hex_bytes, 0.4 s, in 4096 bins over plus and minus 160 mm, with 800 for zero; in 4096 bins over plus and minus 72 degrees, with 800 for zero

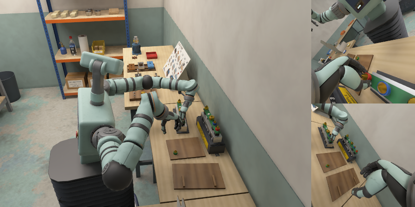R 55 667 802, 0 100 0, 90 0 44, 42, tips 13 12 105, 18 66 105, 3 67 105. L 157 904 1196, 0 100 0, 43 0 90, 17, tips 13 -24 104, 18 -54 105, 3 -52 104. Base. Camera 1002, -1 55 83, 100 1 0

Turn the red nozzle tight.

7FB8008018008008007968008008008008008008008008007FD801806800803501B4080184C80A8017BD8077FD7C6801800800800
